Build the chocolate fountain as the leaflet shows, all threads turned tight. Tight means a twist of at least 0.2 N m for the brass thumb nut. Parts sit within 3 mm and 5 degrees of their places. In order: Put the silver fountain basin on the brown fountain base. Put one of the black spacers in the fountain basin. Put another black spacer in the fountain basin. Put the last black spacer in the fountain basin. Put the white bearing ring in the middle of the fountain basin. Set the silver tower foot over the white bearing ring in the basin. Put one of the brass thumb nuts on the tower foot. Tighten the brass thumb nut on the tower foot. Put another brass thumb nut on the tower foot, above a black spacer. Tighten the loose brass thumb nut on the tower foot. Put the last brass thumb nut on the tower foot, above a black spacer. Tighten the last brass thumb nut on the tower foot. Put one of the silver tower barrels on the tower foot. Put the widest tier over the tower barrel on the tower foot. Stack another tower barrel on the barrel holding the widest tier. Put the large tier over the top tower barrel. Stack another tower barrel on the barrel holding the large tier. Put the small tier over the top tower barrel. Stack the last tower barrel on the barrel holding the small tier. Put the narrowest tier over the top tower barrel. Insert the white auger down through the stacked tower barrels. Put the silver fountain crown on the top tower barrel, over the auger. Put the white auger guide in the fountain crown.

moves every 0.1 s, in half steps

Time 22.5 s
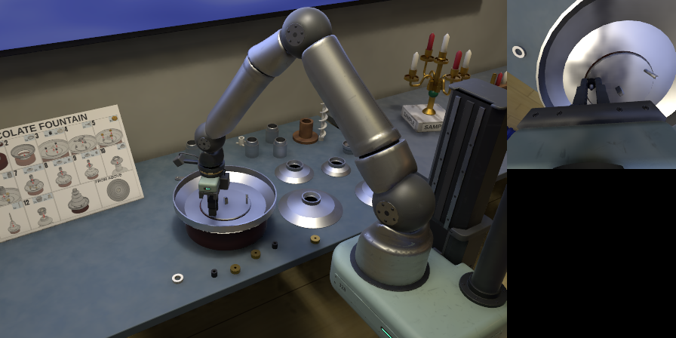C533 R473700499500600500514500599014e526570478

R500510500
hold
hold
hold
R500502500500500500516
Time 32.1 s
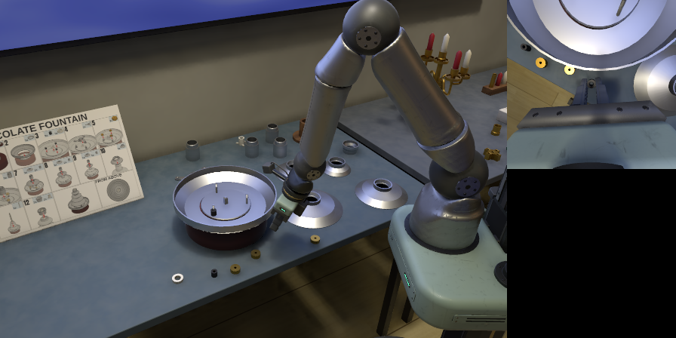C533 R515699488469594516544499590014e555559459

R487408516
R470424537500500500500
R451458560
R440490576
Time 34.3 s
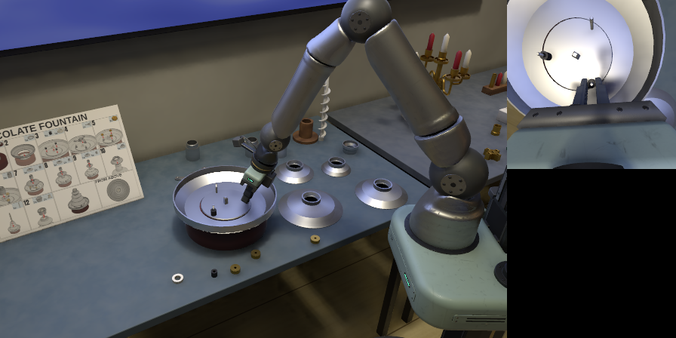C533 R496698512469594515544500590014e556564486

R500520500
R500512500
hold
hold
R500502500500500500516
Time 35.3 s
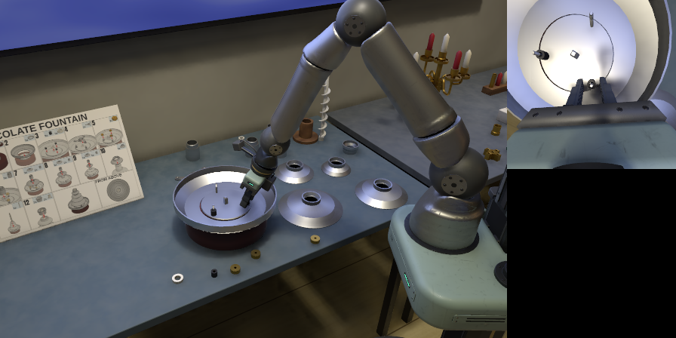C533 R495700512469594515544500590030e554566485

R500478500500500500510
R500454498
R498436489498508498500
R490432478497518495500
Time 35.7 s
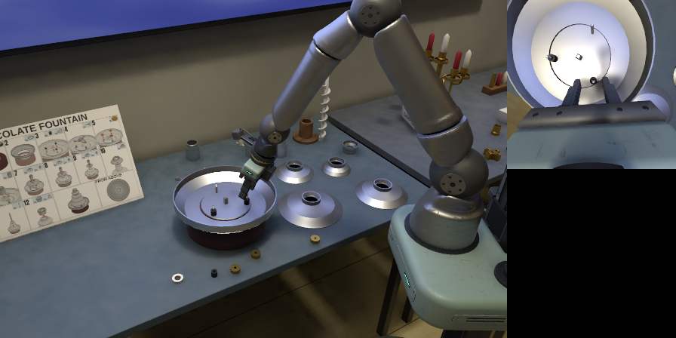C533 R495689510471594516548500588040e560561484

R479452451494536491500
R472480425490554488500
R466494414488562487500
R466496414488562487500
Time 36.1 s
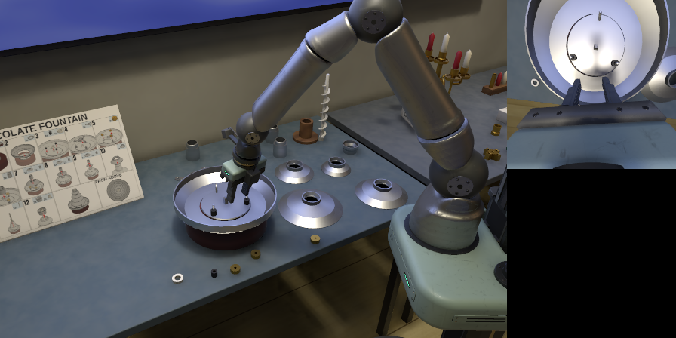C533 R489684494486597517579501561040e556559471

R466500414486562489500
R465502411485562493500
R465502411483562495500e469522471
R464510413482560496500e468526477
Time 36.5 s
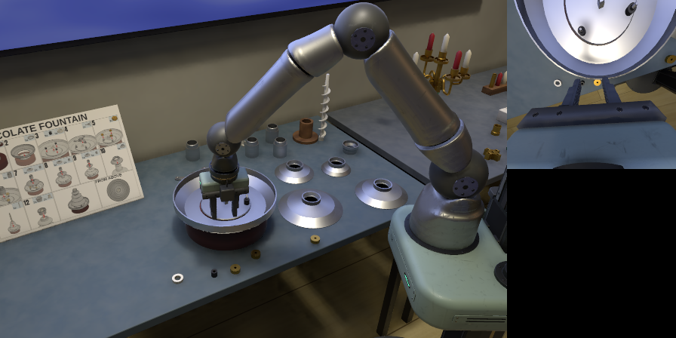C533 R481685474498600509598500518040e549564461

R471544429486550497500e457536481
R476578444490538500500
R482594460492528500500
R488592469494520501500
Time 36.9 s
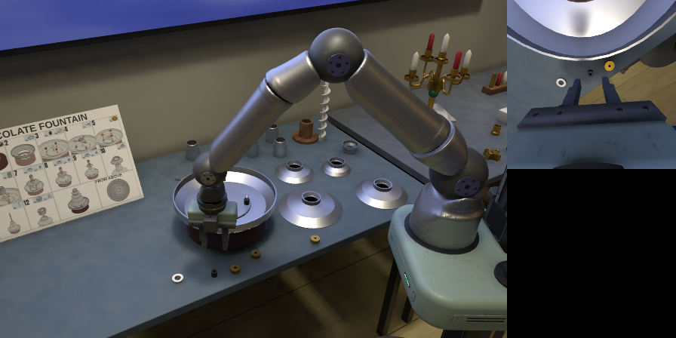C533 R476699464501600502600499492040e537574457

R491574482496512501500
R497552493498506502500
R498526498
R500508500
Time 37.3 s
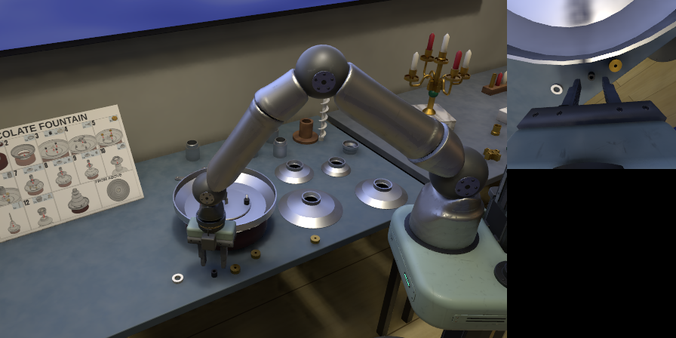C533 R475711461500600500599500485040e531582457

hold
hold
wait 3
R500512500
R500524500
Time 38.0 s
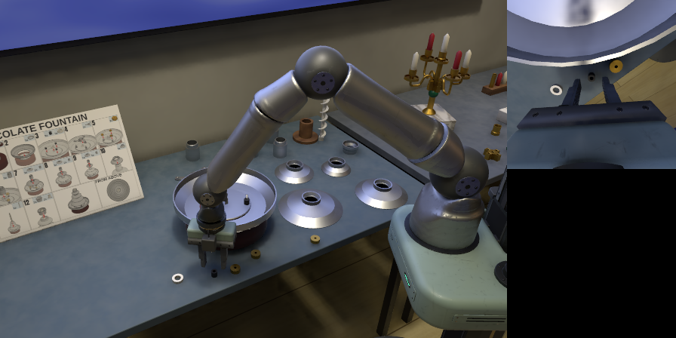C533 R475713461500600500599500486040e531582457

R500530498
R500530498
R500526500
R500520502
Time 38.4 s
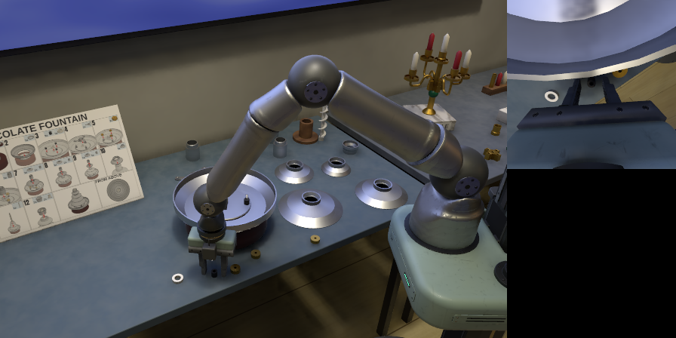C533 R475719461500600500599500486040e528587457

R500510500
hold
hold
hold
R500500500500500500460
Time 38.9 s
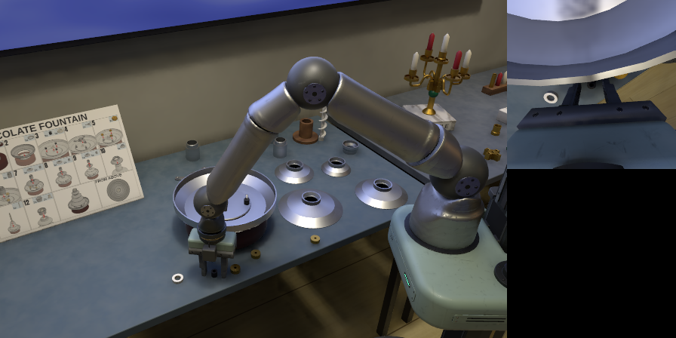C533 R475720461500600500599500486039e528588457

hold
hold
hold
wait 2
R500480500
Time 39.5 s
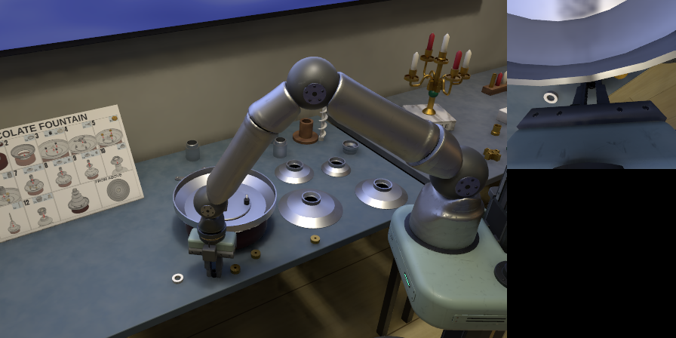C533 R475720461500600500599500486014e528588457

R500454502
R501428504500498500500
R500412510500496500500
R500400520500494500500
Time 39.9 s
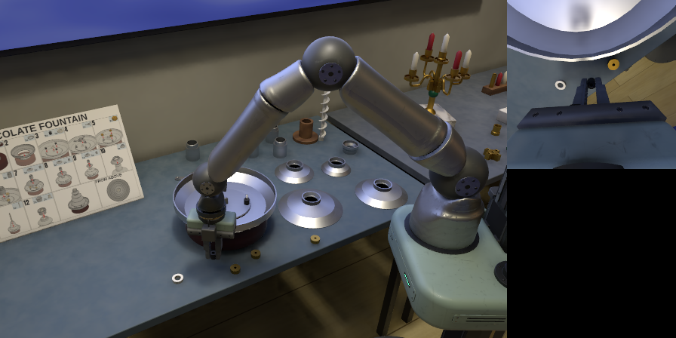C533 R475706462500600500599501487014e534578457

R500400533500492500500e548448526
R498412551500486498500
R497428567500482498500
R497458585498476500500
